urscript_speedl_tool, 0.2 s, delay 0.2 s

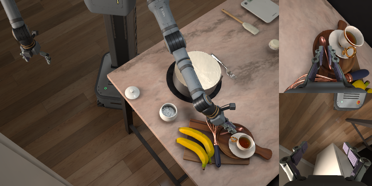R -543 1162 813, 0 100 0, 99 0 -14, 106. L 425 1194 446, 71 65 -27, -8 -31 -95, 14. Camera 1245, -1 88 47, 100 1 0

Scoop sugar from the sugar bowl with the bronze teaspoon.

speedl(in_tool([0.001, -0.001, 0.000, 0.00, 0.00, 0.00]), a=5) # right
rq_move(0) # right
speedl(in_tool([0.001, -0.001, -0.002, 0.00, 0.00, 0.00]), a=5) # left
rq_move(221) # left
